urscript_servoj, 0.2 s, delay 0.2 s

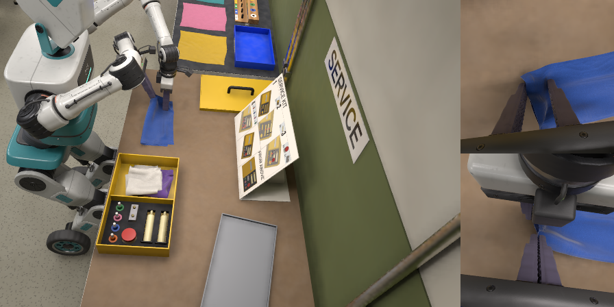R joints 117 -14 -100 97 -85 80 -69, 353 127 65, 36 -4 -93, -3 -100 3, 2. L joints 123 26 -129 107 -61 63 62, 412 122 18, -6 -2 -100, -2 -100 2, 36. Torso joints 237. Base. Camera 494 -1046 1131, 13 63 -77, 99 -4 13
servoj([2.0426, -0.2471, -1.7462, 1.6925, -1.4812, 1.3950, -1.2007]) # right
rq_move(252) # right
servoj([2.1541, 0.4516, -2.2458, 1.8737, -1.0711, 1.0951, 1.0782]) # left
rq_move(183) # left
set_torso([0.237])
set_base([0.000, 0.000, 0.0000])

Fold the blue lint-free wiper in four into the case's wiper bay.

rq_move(254) # right
servoj([2.1289, 0.4799, -2.2206, 1.8762, -1.1030, 1.1189, 1.0845]) # left
rq_move(187) # left
set_base([0.000, 0.000, 0.0003])
